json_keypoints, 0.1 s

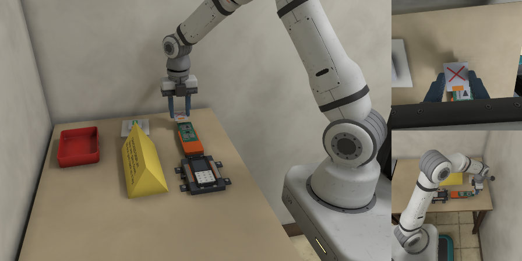R 392 -414 51, 0 1 -100, -100 0 0, 41. Base. Camera 556 569 558, -19 -85 -50, -98 22 -1
{"arm": {"points": [391.8, -414.2, 170.6, 422.4, -413.6, 50.6, 361.2, -413.5, 50.6]}, "base": [0.0, 0.0, 0.000]}

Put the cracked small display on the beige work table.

{"arm": {"points": [393.3, -444.1, 149.4, 422.4, -444.1, 29.4, 363.9, -443.9, 29.4]}, "base": [0.1, 0.0, 0.000]}
